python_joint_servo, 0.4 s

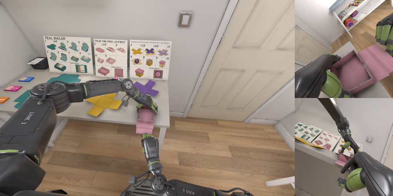R joints 14 22 -83 104 -74 -62 109, 360 61 779, 68 39 -62, 67 3 75, 6, tips 15 30 125, 16 59 125, 6 43 74, -10 40 66, -22 39 60. L joints 80 29 -102 74 121 -47 -62, 514 60 816, 0 -1 -100, 0 100 -1, 95, tips 13 3 124, 21 -109 122, 4 -106 125, -12 -107 121, -28 -101 104. Torso joints 402. Base. Head 6 46. Camera 101 9 1373, 69 7 -72, 10 -99 0
right.servo_j([0.240, 0.378, -1.451, 1.815, -1.286, -1.088, 1.903])
right.gripper.move(0.006)
right.move_thumb(0.015, 0.030, 0.125)
right.move_index(0.016, 0.059, 0.125)
right.move_middle(0.006, 0.043, 0.074)
right.move_ring(-0.010, 0.040, 0.066)
right.move_little(-0.022, 0.039, 0.060)
left.servo_j([1.396, 0.499, -1.786, 1.284, 2.110, -0.825, -1.082])
left.gripper.move(0.095)
left.move_thumb(0.013, 0.003, 0.124)
left.move_index(0.021, -0.109, 0.122)
left.move_middle(0.004, -0.106, 0.125)
left.move_ring(-0.012, -0.107, 0.121)
left.move_little(-0.028, -0.101, 0.104)
torso.move(0.402)
base.move(0.000, 0.000, 0.000)
head.move(0.103, 0.803)

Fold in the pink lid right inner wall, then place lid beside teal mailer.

right.servo_j([0.305, 0.382, -1.435, 1.854, -1.329, -1.101, 1.877])
right.gripper.move(0.010)
right.move_thumb(0.015, 0.029, 0.125)
right.move_index(0.014, 0.067, 0.126)
right.move_ring(-0.010, 0.040, 0.067)
left.servo_j([1.399, 0.496, -1.796, 1.289, 2.102, -0.824, -1.068])
left.gripper.move(0.080)
left.move_thumb(0.017, -0.036, 0.123)
left.move_index(0.020, -0.088, 0.127)
left.move_middle(0.004, -0.090, 0.126)
left.move_ring(-0.012, -0.097, 0.123)
